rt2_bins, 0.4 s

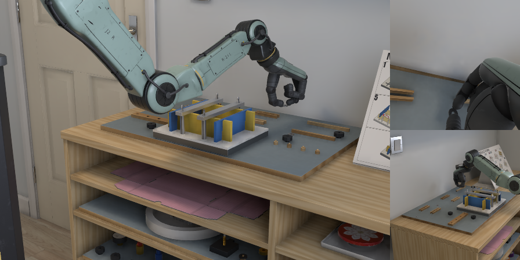R 794 -57 72, 5 -1 -100, 93 -35 5, 3, tips 22 39 129, 24 69 131, 8 53 81, -13 50 72. Base. Camera -442 -1012 495, 64 70 -31, 74 -68 0

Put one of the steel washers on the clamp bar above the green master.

0 64 147 161 127 128 152 255 128 129 127 128 128 128 128 128 126 128 128 127 128 128 128
